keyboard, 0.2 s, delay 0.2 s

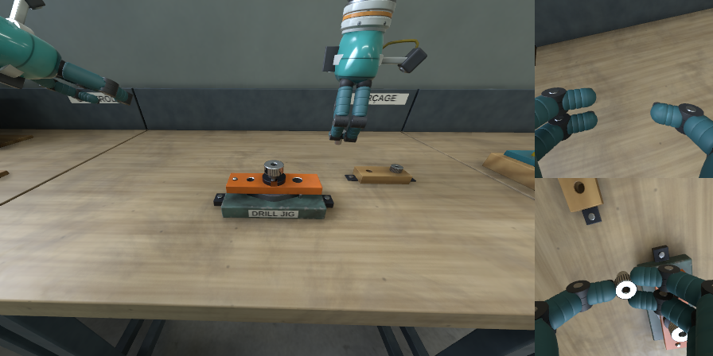R 128 108 310, -1 100 1, -21 0 -98, 10, tips 0 -15 129, 12 13 131, -12 11 131. L -283 49 354, 21 58 79, 94 9 -32, 45, tips 0 32 129, 12 -31 130, -12 -30 130. Base. Head 0 32. Camera 1065, 0 53 85, 100 0 0

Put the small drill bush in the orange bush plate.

R> a48 f3 s16 q4 x10
